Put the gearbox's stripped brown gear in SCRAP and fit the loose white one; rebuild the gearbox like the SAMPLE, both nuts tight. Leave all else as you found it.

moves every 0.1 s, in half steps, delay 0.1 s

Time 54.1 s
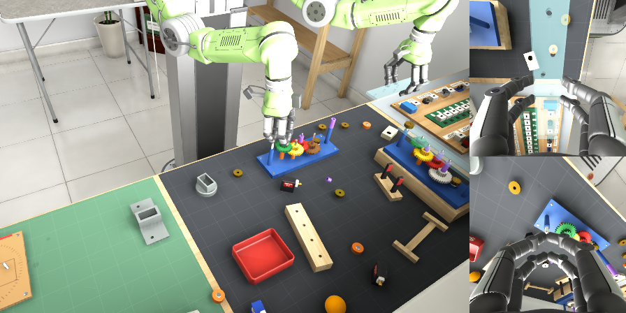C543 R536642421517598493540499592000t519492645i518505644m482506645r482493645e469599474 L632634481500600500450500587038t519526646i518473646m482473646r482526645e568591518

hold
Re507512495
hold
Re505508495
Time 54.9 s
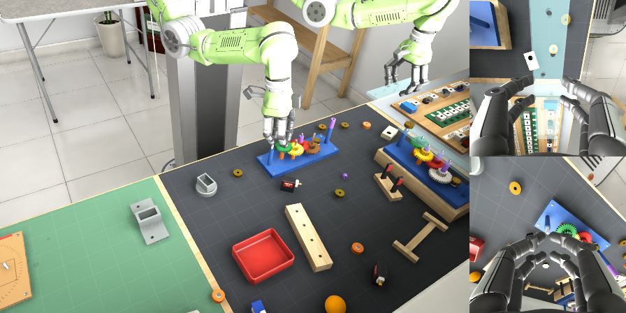C543 R536642421516598493540500592004t519489647i518510646m482510646r482490646e469601473 L633634481500600500450500587038t519526646i518473646m482473646r482526645e568591518

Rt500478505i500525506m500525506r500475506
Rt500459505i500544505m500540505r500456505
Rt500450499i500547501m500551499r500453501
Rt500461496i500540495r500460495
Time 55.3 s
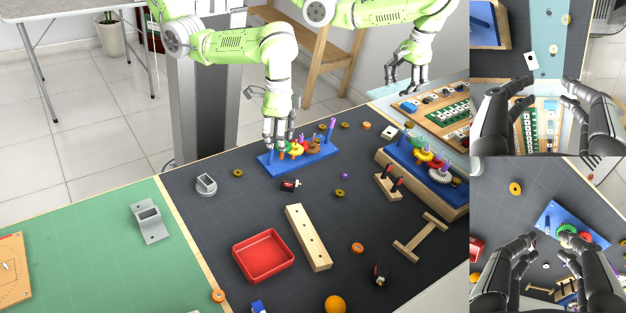C543 R536642421516598493541500591050t519467652i518533652m482532652r482467652e469600473 L632634481500600500450500587038t519526646i518473646m482473646r482526645e568591518

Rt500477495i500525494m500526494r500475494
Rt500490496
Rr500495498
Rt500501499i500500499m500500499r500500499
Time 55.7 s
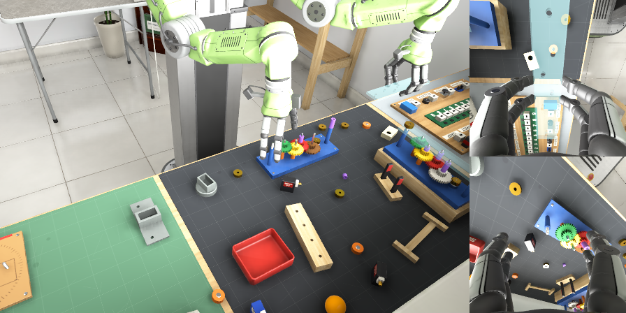C543 R536642421516598493541500591126t519427648i518572648m482572647r482427648e469600473 L633634481500600500450500587038t519526646i518473646m482473646r482526645e568591518

Rt500508500i500493500m500493500r500507500
Rt500513500i500489500m500488500r500511500
Rt500512500i500490500m500489500r500510500
Rt500508500i500490499m500489500r500510499
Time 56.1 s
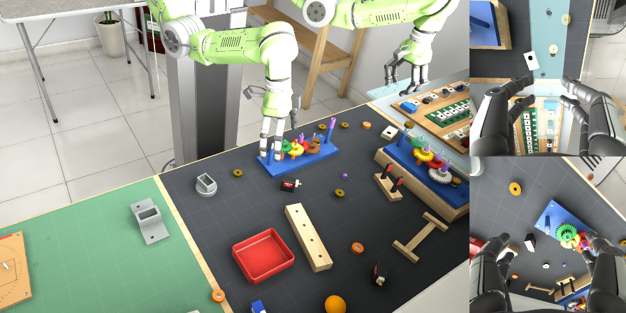C543 R536642421516598493541500591112t519437647i518564647m482564647r482435647e469600473 L633634481500600500450500587038t519526646i518473646m482473646r482526645e568591518

Rt500505500i500490499m500489500r500510499
Rt500504500i500490500m500489500r500510500
Rt500505500i500489500m500489500r500511500
Rt500506500i500488497m500489496r500512497
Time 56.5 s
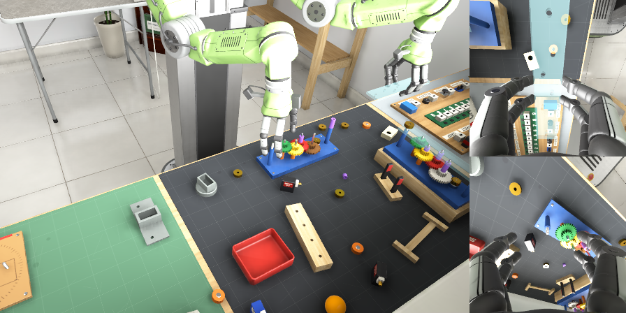C543 R536642421516598493541500591092t519444647i518552647m482551647r482448647e469600473 L633634481500600500450500587038t519526646i518473646m482473646r482526645e568591518

Rt500508500i500489494m500489492r500511494
Rt500509500i500488488m500488486r500512488
Rt500509497i500488487m500489488r500512487
Rt500508493i500489490m500490492r500511490
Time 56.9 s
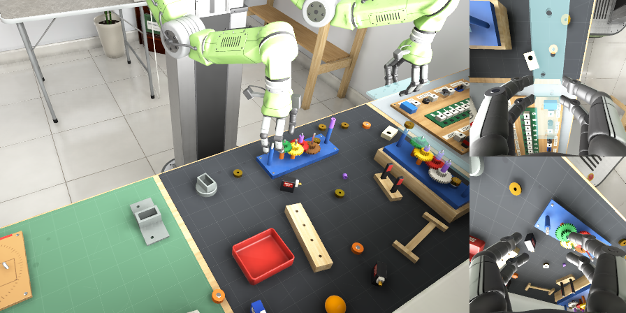C543 R536642421516598493541500591069t519453647i518538640m482537639r482462641e469600473 L633634481500600500450500587038t519526646i518473646m482473646r482526645e568591518

Rt500508489i500490495m500490496r500510495
Rt500511487i500491499m500491499r500509499
Rt500511491i500495500r500506500
Rt500509495i500495500m500496500r500505500
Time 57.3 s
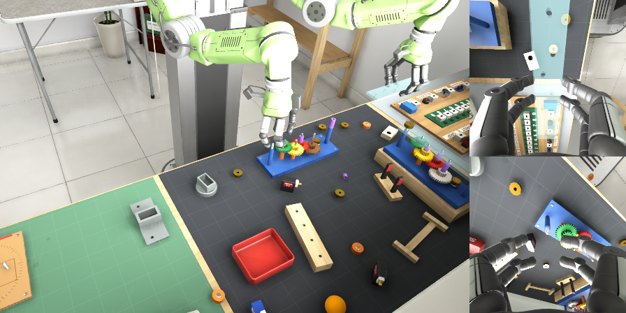C543 R536642421516598493541500591044t519465636i518525631m482524631r482475631e469600473 L633634481500600500450500587038t519526646i518473646m482473646r482526645e568591518

Rt500507499
Rt500507500 Lt500478492m500535485
Rt500503499i500498499m500498499r500502499
Ri500499500m500499500r500501500
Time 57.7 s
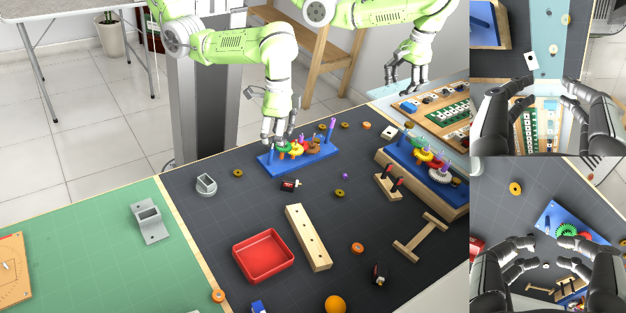C543 R536642421516598493541500591028t519476631i518520631m482521631r482480631e469600473 L633634481500600500450500587038t519526646i518473646m482473646r482526645e568591518

Rt500500499i500499499r500501499
Rt500503499i500495498m500495498r500505498
Rt500501501i500500501m500499500r500499500
Rt500502501i500501501m500501501
Rm500503501r500497501
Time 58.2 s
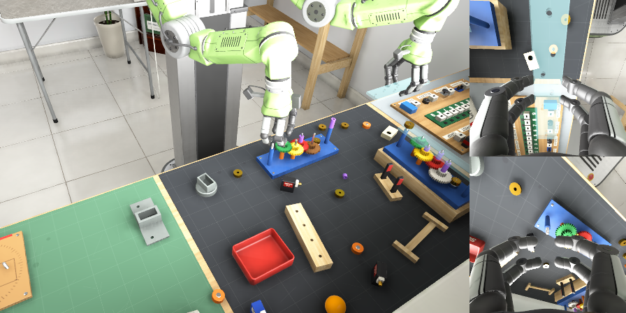C543 R536642421516598493541500591022t519479630i518517630m482517630r482483629e469600473 L633634481500600500450500587038t519526646i518473646m482473646r482526645e568591518

hold
R500500502i500501500
R514506502500512502500
R535514502501526504500
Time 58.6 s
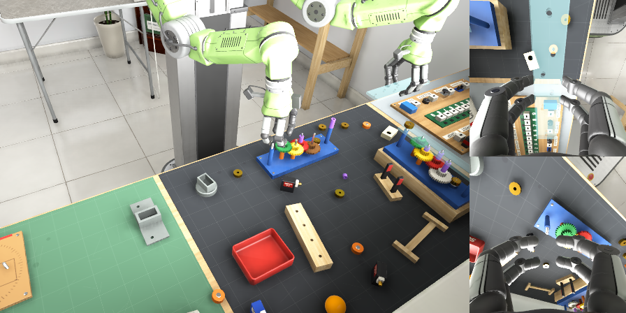C543 R536642421516599493542500591024t519480631i518520631m482520631r482480630e469600473 L632634481500600500450500587038t519526646i518473646m482473646r482526645e568591518

R561524502503544506500
R582532502505558507500
R594536502507566507500
R598536501507568505500
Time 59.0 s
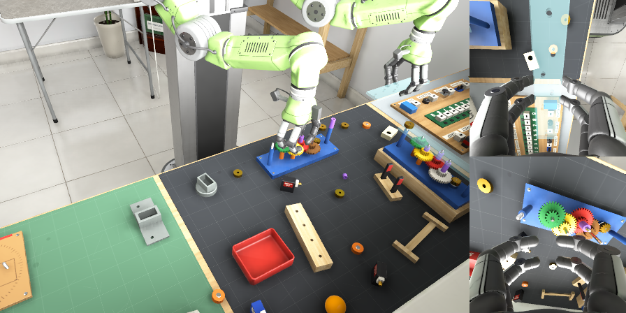C543 R553650421506600493575500566024t519480631i518520631m482520631r482480630e484597466 L633634481500600500450500587038t519526646i518473646m482473646r482526645e568592518

R600536501509570505500
R602538501509572503500
R595536498508566501500
R587532497508560499500
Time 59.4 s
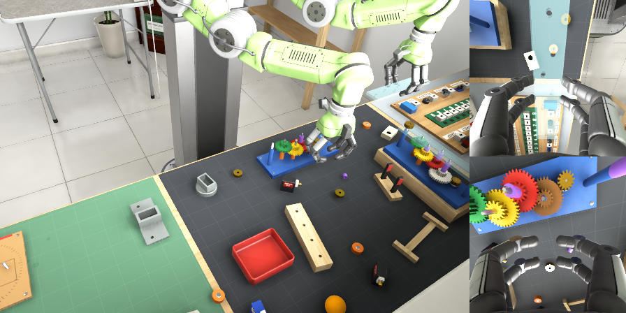C543 R572658421499600497597502526024t519480631i518520631m482520631r482480630e501590459 L633634481500600500450500587038t519526646i518473646m482473646r482526645e568592518

R566522497506548497500
R544514496503532495500
R522506498501516496500
hold
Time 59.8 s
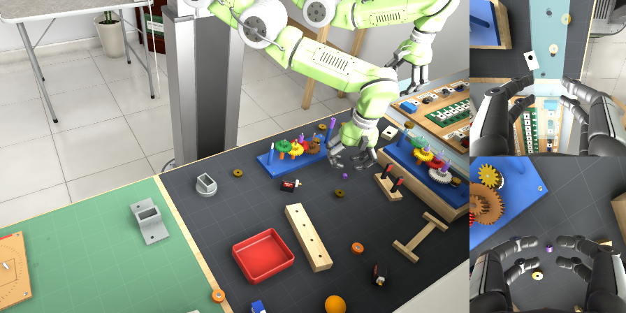C543 R586662421499600502600501495024t519480631i518520631m482520631r482480630e518579453 L633634481500600500450500587038t519526646i518473646m482473646r482526645e568592518

R496498501500502498500
R496498501
hold
hold
R496516501
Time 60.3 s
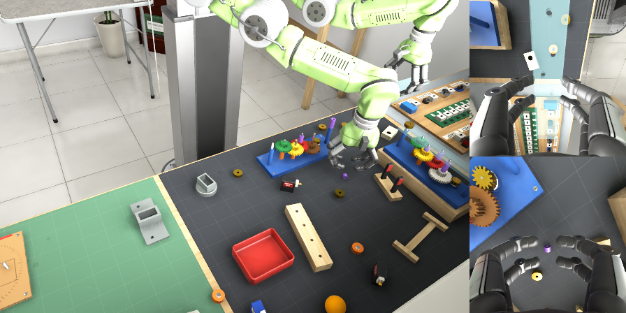C543 R586662420500600501600500493024t519480631i518520631m482520631r482480630e519579452 L633634481500600500450500587038t519526646i518473646m482473646r482526645e568591518

R494532501502498500500
R494538501
R496532501
R498522500498500498500
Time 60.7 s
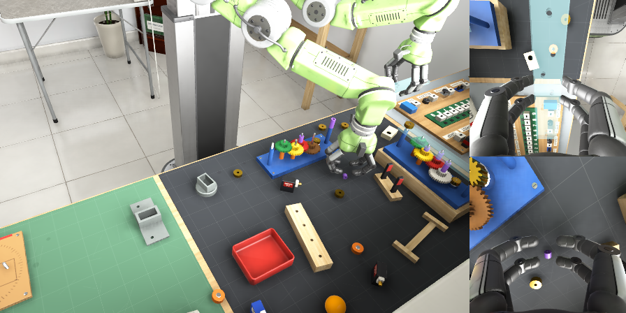C543 R586668421499600503600501494024t519480631i518520631m482520631r482480630e521578451 L633634481500600500450500587038t519526646i518473646m482473646r482526645e568591518

R498510500
hold
hold
hold
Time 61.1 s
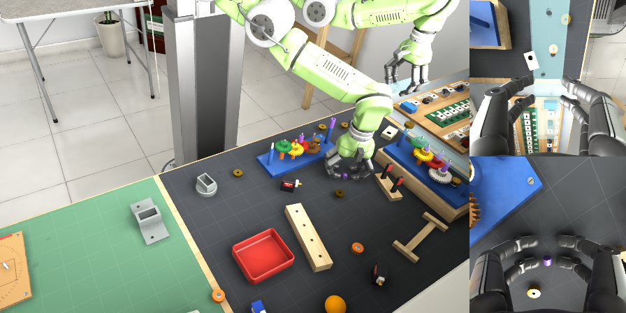C543 R586672420500600502600500494024t519480631i518520631m482520630r482480630e522577450 L633634481500600500450500587038t519526646i518473646m482473646r482526645e568591518

Rt500503500i500497500m500498501r500502501
Rt500505500i500495500m500495500r500508500
Ri500495500r500505500
Rt500504500i500495500m500495500r500505500
Rt500503500i500495500m500495500r500505500
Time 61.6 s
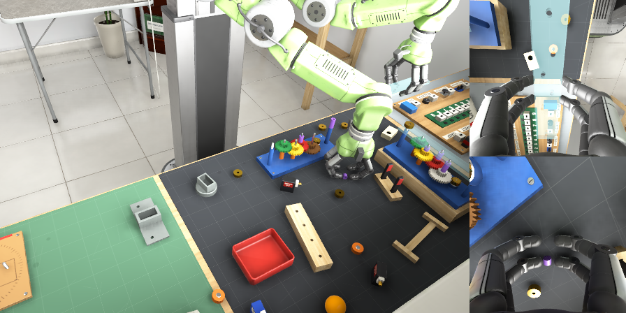C543 R586672420500600501600500494016t519484631i518516631m482516630r482485630e522578451 L633634481499600500450500587038t519526646i518473646m482473646r482526645e568591518

Rt500503500
Rt500503500i500497500m500497500
Rt500500499i500498499m500498499r500502499
Rt500500498i500496497m500495497r500505497
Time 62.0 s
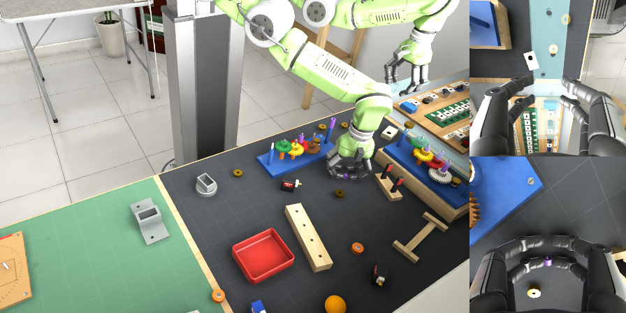C543 R586672420500600501600500494007t519488631i518511631m482513631r482488631e522578451 L633634481500600500450500587038t519526646i518473646m482473646r482526645e568591518

hold
Rt500502499i500496498m500494498r500506498
Rr500506498
Ri500498500
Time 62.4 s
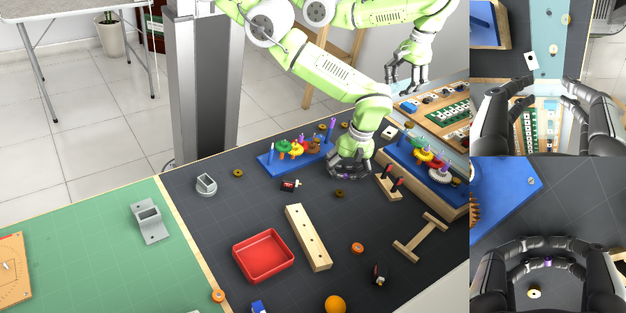C543 R586672420500600501600500494002t519489629i518507628m482512630r482488630e522578451 L633634481499600500450500587038t519526646i518473646m482473646r482526645e568591518

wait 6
R496494503
R496488503
R496480501t500500501i500505502m500498500r500501500
R496476501
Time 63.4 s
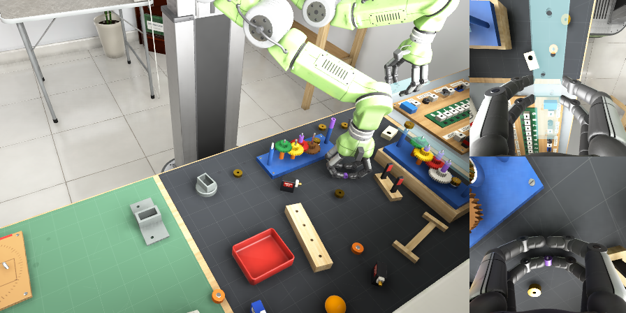C543 R586670420500600501600500494000t519490629i518506628m482512630r482488630e521579451 L633634481499600500450500587038t519526646i518473646m482473646r482526645e568591518

R496470501t500500501i500504502r500502500
R496468501t500500501m500497499
R496480503m500496499r500503499
hold
